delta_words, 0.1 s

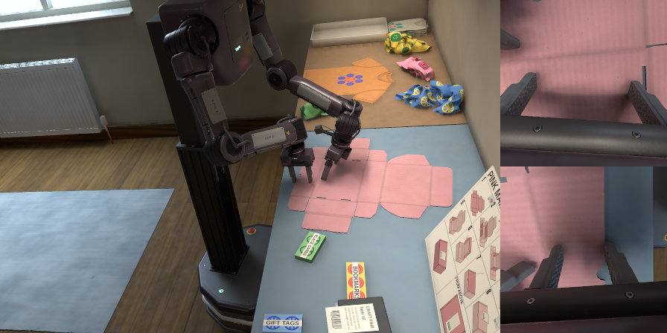R 29 1007 1363, 8 100 -2, -94 8 32, 49. L 137 1004 1407, -30 94 17, 49 0 87, 109. Base. Camera 1022, -9 56 82, 99 16 0

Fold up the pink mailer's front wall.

R right 14 up 6 near 6 tipnear 1 tipright 2 close 4 L left 8 down 13 away 6 tipaway 2 tipleft 1 open 1 B500500500
